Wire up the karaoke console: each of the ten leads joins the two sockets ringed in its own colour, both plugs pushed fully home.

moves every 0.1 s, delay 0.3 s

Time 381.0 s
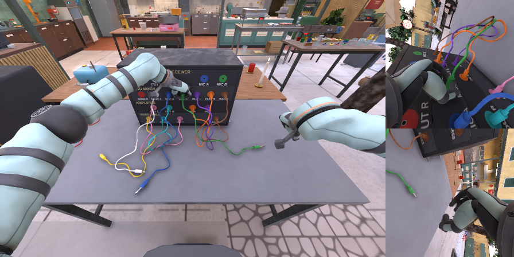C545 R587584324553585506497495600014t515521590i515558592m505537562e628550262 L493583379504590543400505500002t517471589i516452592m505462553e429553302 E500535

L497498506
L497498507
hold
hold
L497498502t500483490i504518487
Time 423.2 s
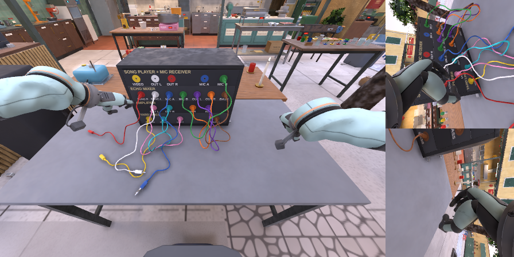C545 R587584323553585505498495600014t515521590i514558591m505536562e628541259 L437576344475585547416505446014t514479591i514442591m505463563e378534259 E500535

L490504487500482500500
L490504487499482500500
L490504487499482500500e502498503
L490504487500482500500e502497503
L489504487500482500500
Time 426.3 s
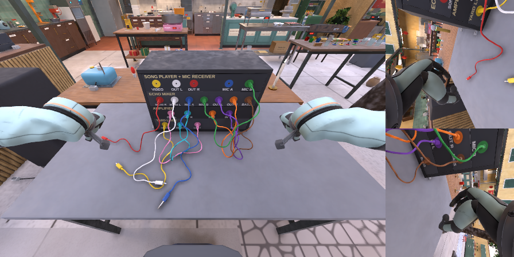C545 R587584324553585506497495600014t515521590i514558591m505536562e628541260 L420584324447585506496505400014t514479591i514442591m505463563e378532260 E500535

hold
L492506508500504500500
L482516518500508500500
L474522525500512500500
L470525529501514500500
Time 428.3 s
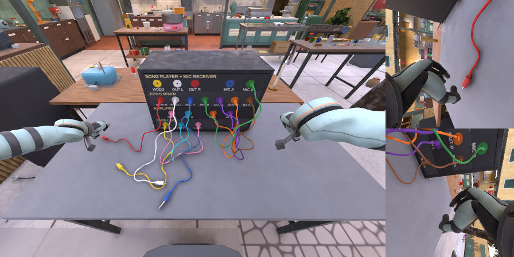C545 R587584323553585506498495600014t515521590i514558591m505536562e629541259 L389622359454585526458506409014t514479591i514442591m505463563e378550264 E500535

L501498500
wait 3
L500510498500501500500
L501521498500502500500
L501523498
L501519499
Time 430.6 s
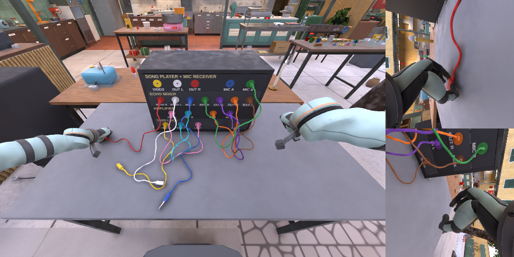C545 R587584323553585506498495600014t515521590i514558591m505536562e629541259 L389632359455585527457505410005t514474591i515450592m505463563e379557266 E500535

Lt500492497i501508496m500500497
Lt501493497
Lm500500497
hold
L500496498t501490496i502509495m500500497
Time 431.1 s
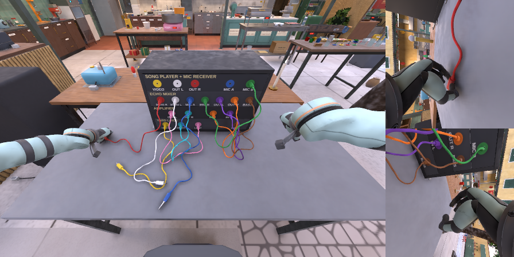C545 R587584323553585506498495600014t515521590i514558591m505536562e629541259 L389632359455585527457505410004t515473590i516451591m505463558e379557266 E500535

L500485494t501484492i503515491
L501472488t502481489i504517488m500500498
L501465480t503480489i504518488m500499498
L501463473i504519487
L501466465500501500500t503480488
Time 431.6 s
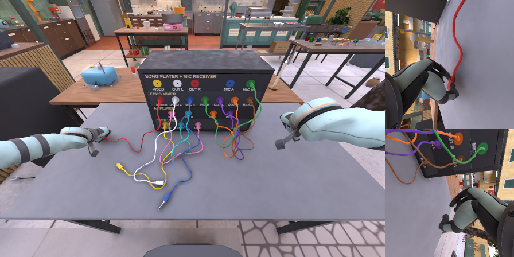C545 R587584323553584505498495600014t515521590i514558591m505536562e629541259 L389628357454585527457505410003t515473590i516451592m505463555e379555264 E500535

L504470458
L516471462499504500500
L528469471499508500500
L538469483500511500500
L544469491500512500500
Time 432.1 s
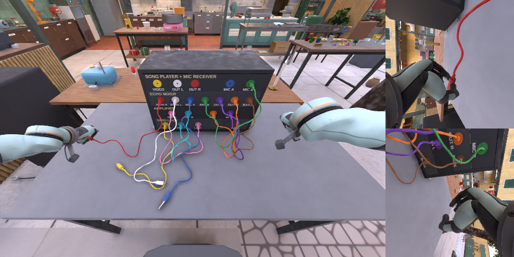C545 R587584323553584506498495600014t515521590i514558591m505536562e629541259 L391611340454584528455506411004t516473591i515452592m505462553e373541249 E500535

L546469495499513499500
L546469495499513499500
L545469495500513500500
L545469495500513500500
L545469495500513499500e506494516
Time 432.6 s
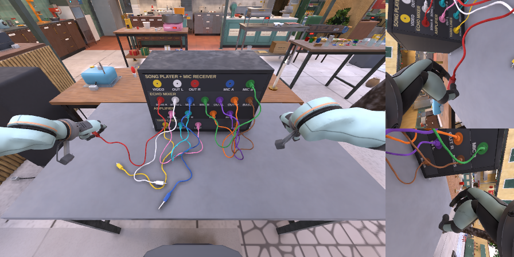C545 R587584324553585505498495600014t515521590i514558591m505536562e628541259 L412594333462585537437505422004t516473591i515452592m505462553e372535243 E500535

L545470495500513499500
L546471497500513500500
L547474499500513500500t501483490i504515489
L548477503500513499500t500488493i503512493m500500499
L548480507500514499500t500489494i502510494
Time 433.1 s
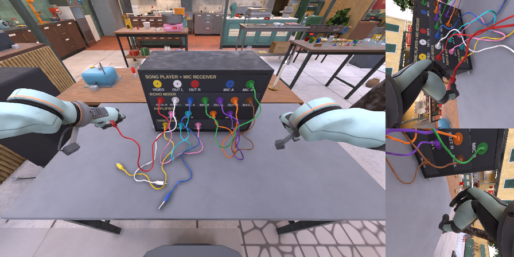C545 R587584324553584506498495600014t515521590i514558591m505536562e628541260 L438578331471585545420505440004t516473591i515452592m505462553e375532250 E500535

L549484511500514499500t500490495e523496537
L549487514500514500500
L549489515501514500500t500488494i502511493
L549490516501514499500t501486493i503513492m500500501
L549490516501514499500t501484491i502515490
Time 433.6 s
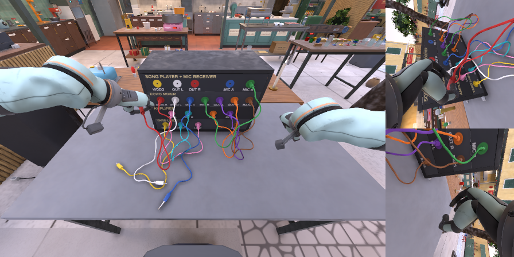C545 R587584323553584506498495600014t515521590i514558591m505536562e628541259 L465568335484585550408505462004t515473591i515452592m505462552e384530268 E500535

L549489516501514499500t503484491i500516489
L548490517501514499500t504482490i503518487
L545492519500513499500t504481489i504519486
L533496523500509499500
L519501526501505499500
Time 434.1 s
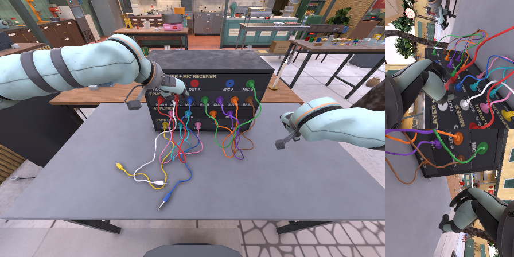C545 R587584323553584506498495600014t515521590i514558591m505536562e628541259 L493563344498585553401505488003t513472590i515452592m505462553e403530287 E500535

L507505527
L499506524501501500500
L497504514501500500500
hold
hold
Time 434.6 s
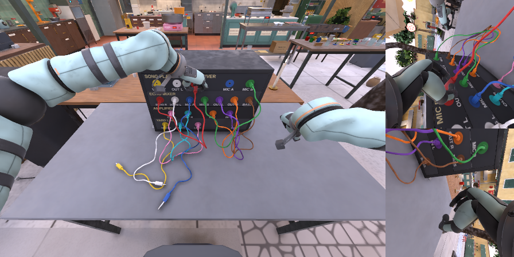C545 R587584323553585506498495600014t515521590i514558591m505536562e628541259 L506563358505585552400505501002t513472590i515452592m505462553e420535297 E500535

hold
hold
Lt505482490
L497499499
hold
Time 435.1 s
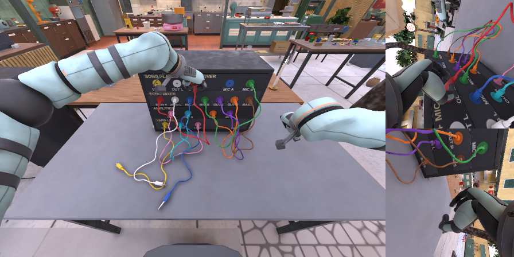C545 R587584323553585506498495600014t515521590i514558591m505536562e628541259 L506564360505585553400505501002t513472590i515452592m505462553e422537298 E500535

hold
L499498499
hold
hold
hold
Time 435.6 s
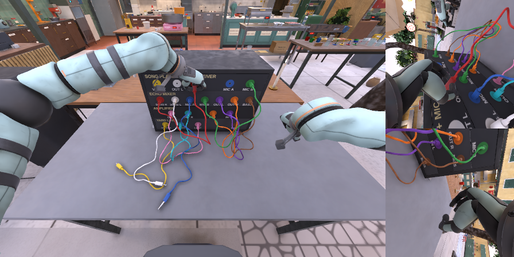C545 R587584323553585506498495600014t515521590i514558591m505536562e628541259 L506564360505585553400505501003t515472590i515452592m505462553e421537298 E500535

hold
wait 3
L499499500498500500500
L499500501496500500500
L500501502496500500500
L500501503496500500500
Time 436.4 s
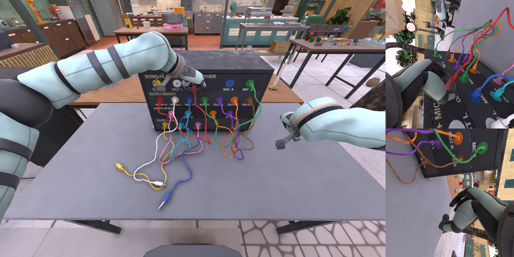C545 R587584323553585506498495600014t515521590i514558591m505536562e628541259 L506564360505585553400505501003t515472590i515452592m505462553e421537298 E500535

L500501502495500499500
L499501501496500499500
L499500500498500500500
hold
L499498499
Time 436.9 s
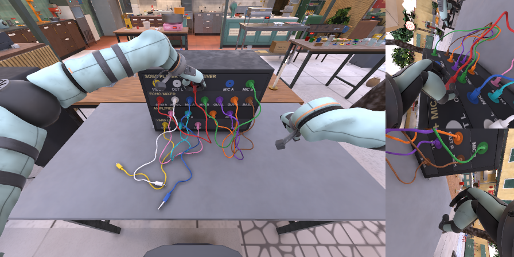C545 R587584323553585506498495600014t515521590i514558591m505536562e628541259 L506565362505589545400505501003t515472590i515452592m505462553e425538299 E500535

hold
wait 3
L499498499t502483491i504517486
L499498501t502485493i504516488
L500498502t502486493i503515489
L500498503t502487494i503514490
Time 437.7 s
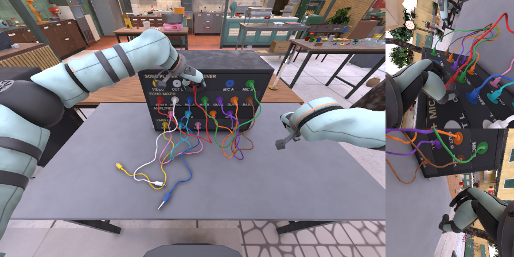C545 R587584323553585506498495600014t515521590i514558591m505536562e628541259 L506566362505590544400505500003t515472590i515452592m505462553e425539299 E500535

L499498504501500500500
L499496501503500500500
L498495499506500500500t502488494
L498494499507500500500i502513491
L498494499506500499500t501488495e495498498
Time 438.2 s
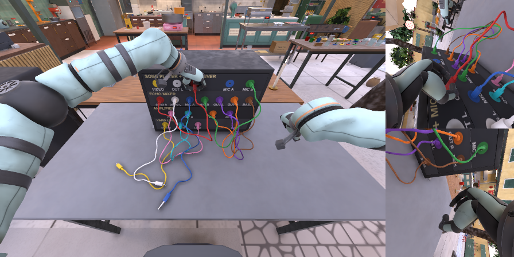C545 R587584323553585506498495600014t515521590i514558591m505536562e628541259 L506566364505589545400505501003t515473591i516452592m505462553e427539299 E500535

L498495499504500499500
hold
hold
hold
hold
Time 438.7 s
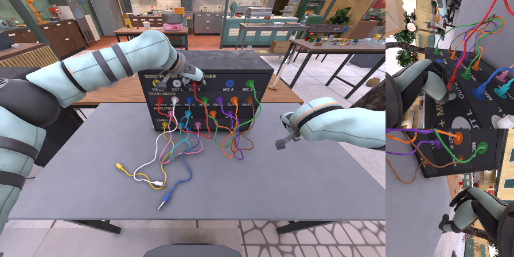C545 R587584323553585506498495600014t515521590i514558591m505536562e628541259 L506564365505585553400506501004t516473591i517452592m505462553e424538299 E500535

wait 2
L499498500t501485492i502515489
L499498501t502478486i504521482
L498498503t502476485i504522481
L498498504t502475484
L497498504
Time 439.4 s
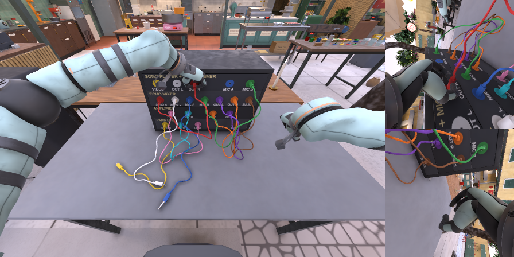C545 R587584323553585506498495600014t515521590i514558591m505536562e628541259 L506564365505585553400506501004t516473591i516452592m505462553e424538299 E500535

L497498504
L497498505
L496498505
L496499506
L496499508
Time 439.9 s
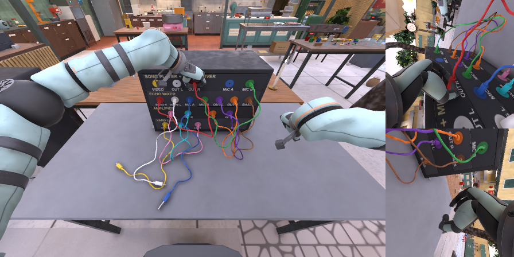C545 R587584323553585506498495600014t515521590i514558591m505536562e628541260 L506563367506585553400506502003t517473591i516452592m505462553e426538299 E500535

L496499508
L496499507
L496499508t500475482i505523482
L496499509
L496499509
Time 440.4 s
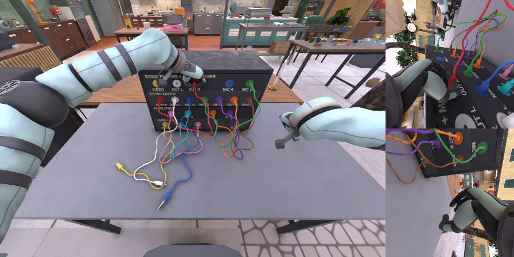C545 R587584324553585506498495600014t515521590i514558591m505536562e628541260 L506563369506585553400506502003t518473591i516452592m505462553e427539301 E500535

hold
L496500508
hold
L496500507t499481488i504519487
L496500503t499493497i501507497
L497500499t500501500i501500500
L497500498t500502500i500499500
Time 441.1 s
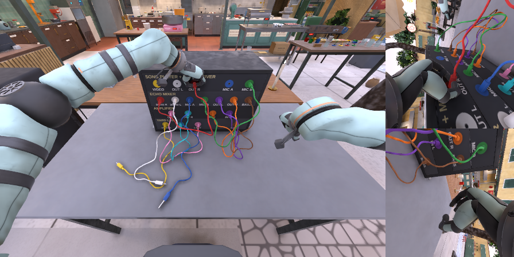C545 R587584324553585506498495600014t515521590i514558591m505536562e628541261 L506563370506585553400506502003t520472591i516452592m505462553e428540302 E500535

Lt500503500i500498500
Lt500503500i500498500
Lt499505500i499494499m500500501
Lt496505500i498491499m500501505
Lt495503500i498493499m500502506
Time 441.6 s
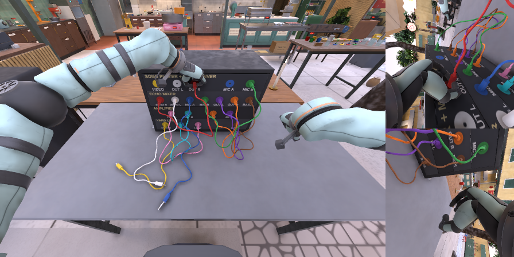C545 R587584323553585505497495600014t515521590i514558591m505536562e628541259 L506563368506585553400506501006t521474591i516449593m505462553e427539299 E500535

Lt495501500i499497500m500501506
L499498498m500500505
Li500501500
hold
Lm500500501
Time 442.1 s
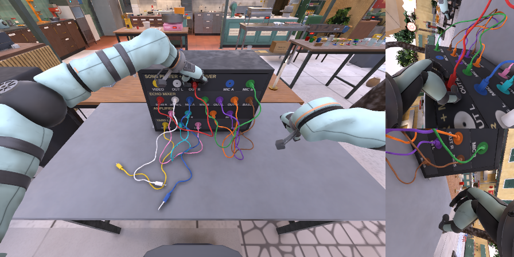C545 R587584323553585506498495600014t515521590i514558591m505536562e628541259 L506563368505585553400506501014t516479591i514441592m505464559e427539299 E500535

hold
R506498497 L499493495
R518498494 L499483488
R530498490 L499478478500497501500
R540498487 L499479469500492500500
R545497486 L498484462500488500500e483474487
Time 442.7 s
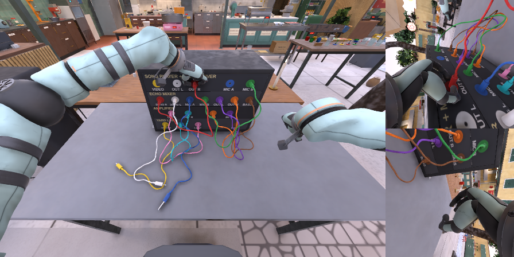C545 R589584322553585505497495600014t515521590i514558591m505536562e629540257 L506562367505585553400506501014t515479591i514442592m505464562e426538299 E500535

R545497487 L496490458500485500500e485470484
R540498488 L490495461499483500500
R532498491 L481500468499482500500
R520498495 L473503476499482500500
R508498498 L467505482499482500500
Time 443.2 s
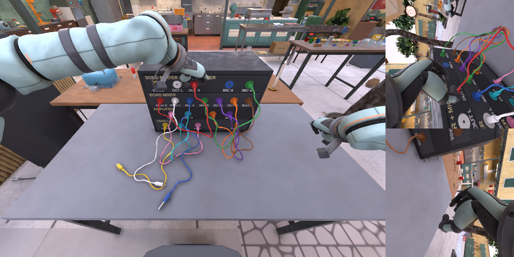C545 R612584317553585506497495600014t515521590i514558591m505536562e633531235 L504555349494584554402505481014t515479591i514442592m505464562e418526294 E500535

L464506484499482500500
L463506484499482500500
L463506483499482500500
L464506484500482500500
L463508485499482500500
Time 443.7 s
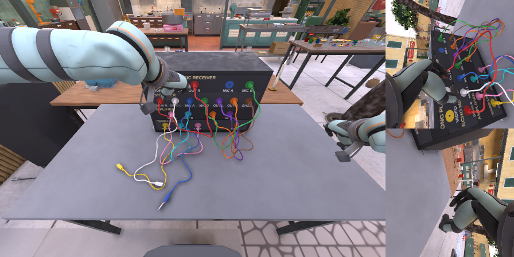C545 R620584315553585506497495600014t515521590i514558591m505536562e632527227 L487558338477585548414506449014t515479591i514442592m505464562e407518285 E500535

L461510487499481500500
L460511489499481501500
L459513490499482501500
L458516492499482500500
L457518494499482500500
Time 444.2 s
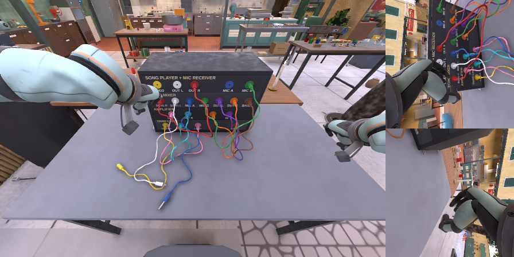C545 R620584315553585506498495600014t515521590i514558591m505536562e632527227 L466563330463585538436506423014t515479591i514442592m505464562e397516276 E500535

L456519495500482501500
L455521496500481501500
L455521497499482501500
L454522498499482501500
L458520498500483500500
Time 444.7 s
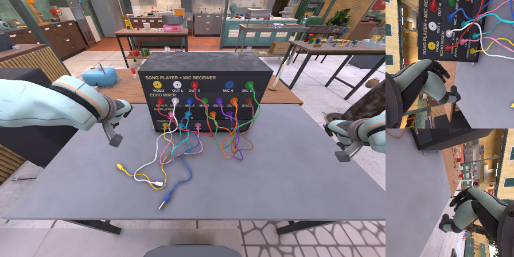C545 R620584315553585506498495600014t515521590i514558591m505536562e632527227 L443573326452585523465506406014t515479591i514442592m505464562e388520268 E500535

L467515497500487500500e494505491
L478509498500492501500
L491503499500496501500
L498499499
hold
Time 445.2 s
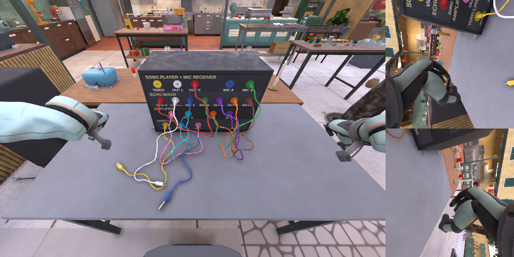C545 R620584315553585505498495600014t515521590i514558591m505536562e633526227 L422583325448585508494505400014t515479591i514442592m505464562e382524261 E500535

hold
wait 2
R498499499 L501499500
hold
hold
R500498499
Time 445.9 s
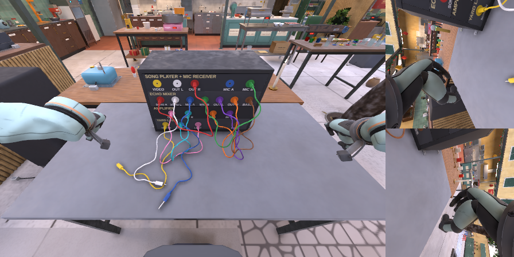C545 R620583315553585506498495600014t515521590i514558591m505536562e632526226 L420583325447585507496505400014t515479591i514442592m505464562e381525260 E500535

hold
B500501500
B499506500
B498515500
B497525500
B496535499
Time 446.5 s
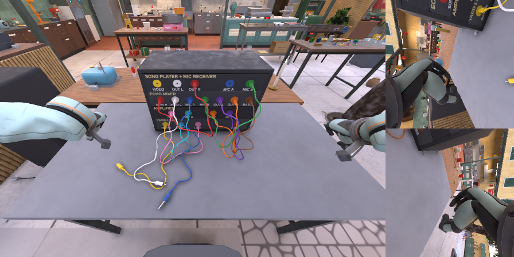C545 R619584315553585506498495600014t515521590i514558591m505536562e632526227 L420583325447584507496505400014t515479591i514442592m505464562e382525260 E500535

B494545499
B493552500
B493558500
B492562499
B492564499
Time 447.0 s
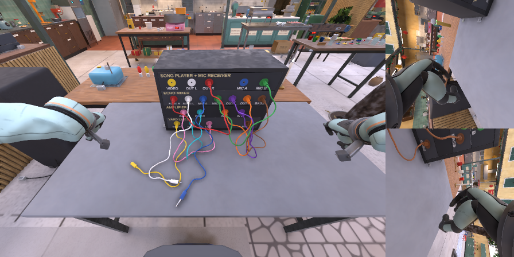C545 R618584315553585506497495600014t515521590i514558591m505536562e634526227 L420583325447585506496505400014t515479591i514442592m505464562e383525260 E500535

B492565499
B492564499
B492562499
B493557500
B493550500
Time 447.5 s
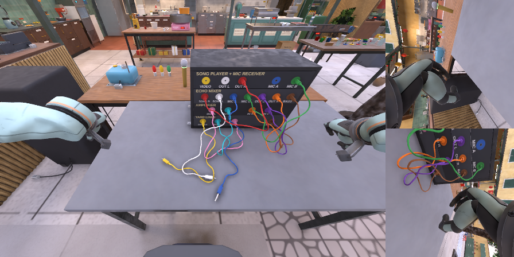C545 R619583315553585505498495600014t515521590i514558591m505536562e636526227 L421583325447585507496505400014t515479591i514442592m505464562e385525261 E500535

B494542499
B496533499
B497524500
B498513500
hold
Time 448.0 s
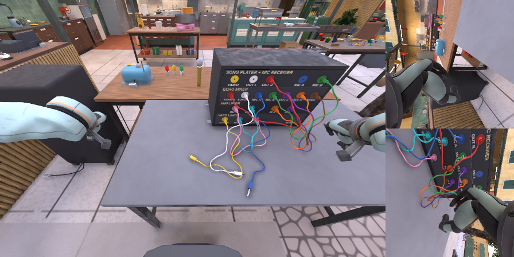C545 R620583315553584506498495600014t515521590i514558591m505536562e636526227 L421584325447585507496505400014t515479591i514442592m505464562e385525261 E500535

hold
hold
hold
hold
hold
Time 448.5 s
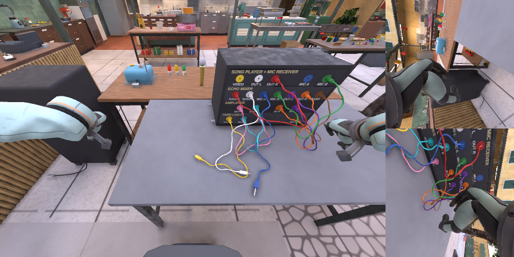C545 R619584315553585505498495600014t515521590i514558591m505536562e632526227 L421583325447584507496505400014t515479591i514442592m505464562e382525261 E500535

hold
hold
hold
R486505498500502500500
R469511497500504500500
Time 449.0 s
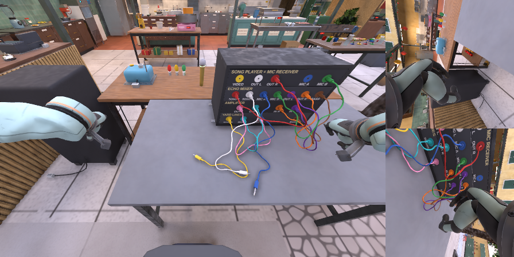C545 R619583315553585506498495600014t515521590i514558591m505536562e633526227 L421584325447585507496505400014t515479591i514442592m505464562e382525260 E500535

R458516496500505500500
R452520495500506500500
R450521495500506500500
R450520496500506500500
R450520495500506500500e478533560
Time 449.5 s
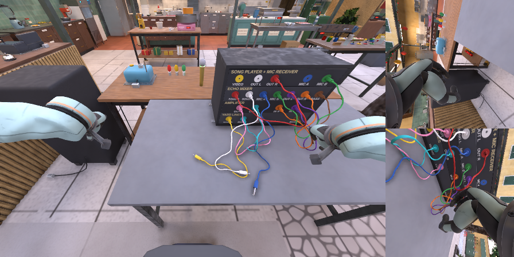C545 R605590314553585502504495600014t515521590i514558591m505536562e634532236 L421583325447585507496505400014t515479591i514442592m505464562e382525261 E500535

R450519495500506500500e469525559
R451521496501505500500e460516557
R452524496501505500500e454504554
R457530496e449496548
R463535496500502500500e451498539
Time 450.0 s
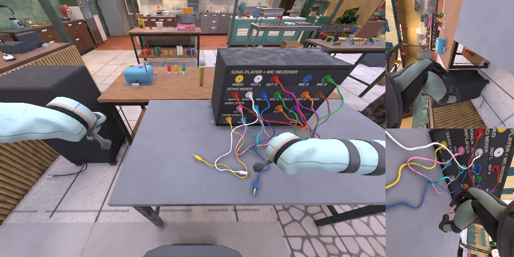C545 R578602312553585496515495599014t515521590i514558591m505536562e624551268 L421584325447585507496505400014t515479591i514442592m505464562e382525260 E500535

R471533495e459502528
R480526496e470507517
R490514497
hold
hold
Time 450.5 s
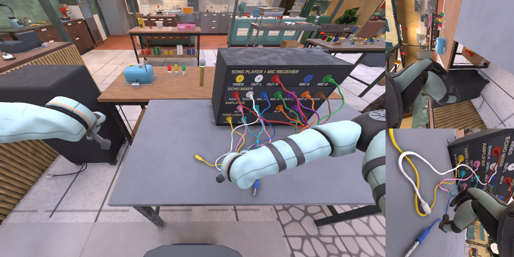C545 R558619310554584494519494598014t515521590i514558591m505536562e599551292 L421584325447585507496505400014t515479591i514442592m505464562e382525260 E500535

R500498499500500501500
R500500499t500502500i500497500
R502510499500499500500i500498500
R502520500500498500500t500504499i501496499m500500499
R502522500t499500500i500499500m500500501
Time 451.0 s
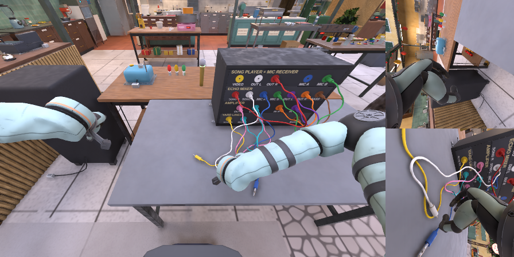C545 R556622310553585494519495598014t515521590i514558591m505536562e595552294 L421584325447585507496505400014t515479591i514442592m505464562e382525260 E500535

R501519499t500502499i501497499m500500499
R501511499t500500501i500500501m500500501
Rt500501500i500498500
Rt501500501i500501501
Rt501502501i500498500
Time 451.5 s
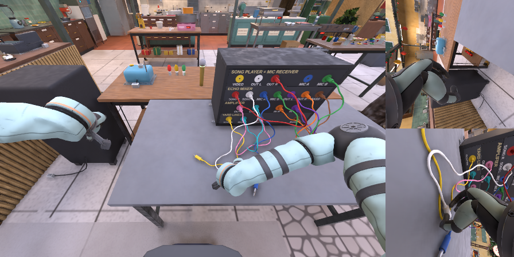C545 R557632310553585495518495598009t514523590i515554591m505536562e595561293 L421584325447585507496505400014t515479591i514442592m505464562e382525260 E500535

Rt501504501i500495500
hold
Ri501495500
Rt500499500i500499500
Rt501502499i501497499m500500499
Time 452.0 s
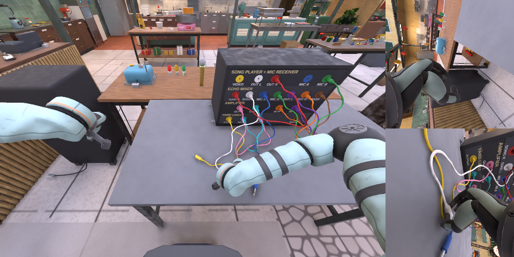C545 R557632310553585495517495598006t514526590i515551592m505536562e596561293 L421584325447585507496505400014t515479591i514442592m505464562e382525260 E500535

Rt501505497i501494497m500500497
Rt501508497i501492496
Rm500500497
Rm500500497
hold
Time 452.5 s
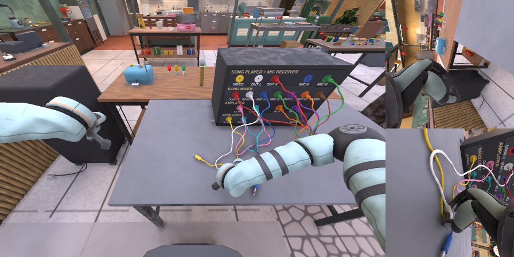C545 R557632310553585495517495598004t514527590i516549591m506536561e596561293 L421584325447585507496505400014t515479591i514442592m505464562e382525260 E500535

Rt501508497i501492496m500500497
hold
hold
Rm500500498
hold
R501499499
Ri502492496m500501498
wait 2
R501485499t502513494i502487493
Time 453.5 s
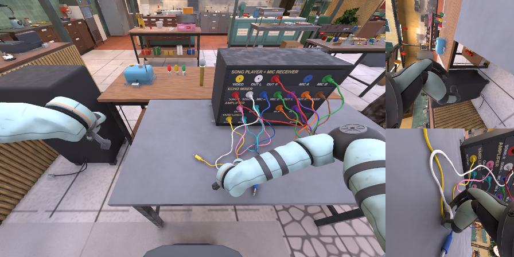C545 R557632310553585495517495598003t514527590i515549592m506536554e596561293 L421584325447585507496505400014t515479591i514442592m505464562e382525260 E500535

R501469499t503520489i503482488m500500501
R501460501500498500500i503482487
R501455504500495500500t503521488i504481486m500501500e511472494
R502452509500491500500e519477488
R504450514500487500500m500500499e523481483
